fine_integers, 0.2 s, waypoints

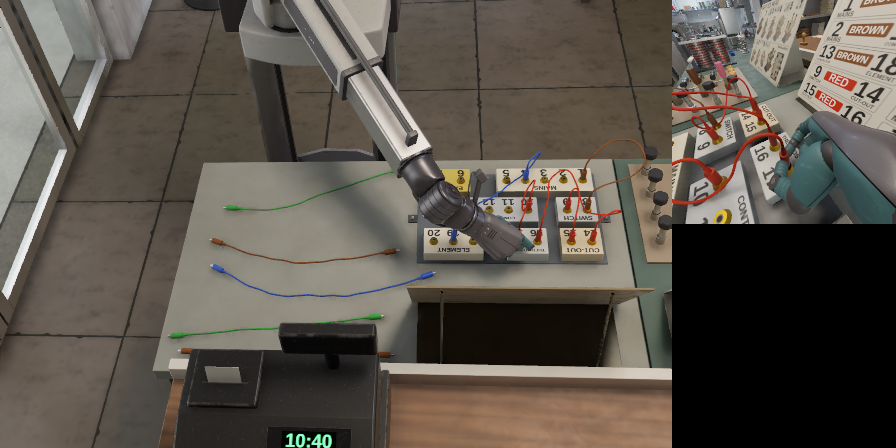R 544 547 41, -55 39 -74, 67 74 -11, 0, tips 19 36 104, 19 57 103, 7 33 70, -8 28 64, -17 31 56. Base. Camera 1724 432 1484, -63 -15 -76, -13 99 -9
54358,54659,4102,-9135,-22385,-2087,0,1934,3631,10376,1912,5706,10289,686,3250,7000,-798,2848,6393,-1707,3069,5646,0,0,0

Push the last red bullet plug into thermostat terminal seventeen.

54296,54637,3954,-9141,-22384,-2071,39,1969,4930,9602,2225,4456,9524,684,3258,7001,-851,2868,6248,-1670,3084,5760,-47,-36,0
